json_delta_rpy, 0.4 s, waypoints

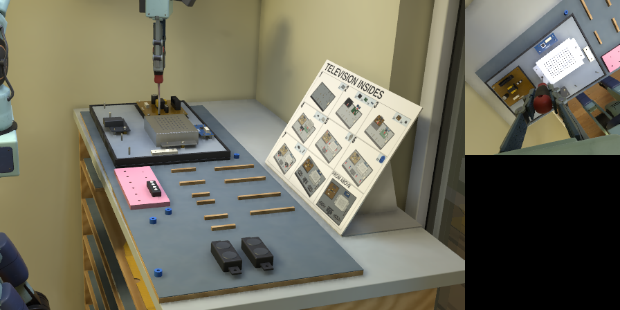R 484 262 215, 0 0 -100, -36 -93 0, 30. Base. Camera 57 -1533 644, 32 88 -35, 95 -32 4

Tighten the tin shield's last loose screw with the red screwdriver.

{"arm": {"position": {"x": 0.5, "y": -1.0, "z": 0.3}, "rotation": {"roll": 0.4, "pitch": -0.3, "yaw": 50.0}, "grip": 0.12}, "base": {"forward": 0.0, "left": 0.1, "turn_left": 0.0}}
